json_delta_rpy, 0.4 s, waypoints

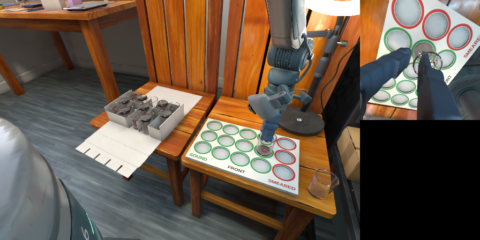R 652 136 484, -7 -7 -100, -71 -70 10, 17. Base. Camera 249 -139 901, 31 72 -62, 90 -44 -7

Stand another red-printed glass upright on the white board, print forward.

{"arm": {"position": {"x": -19.4, "y": 30.7, "z": 47.0}, "rotation": {"roll": -0.3, "pitch": 0.4, "yaw": -0.6}}, "base": {"forward": 0.1, "left": -0.2, "turn_left": 0.0}}
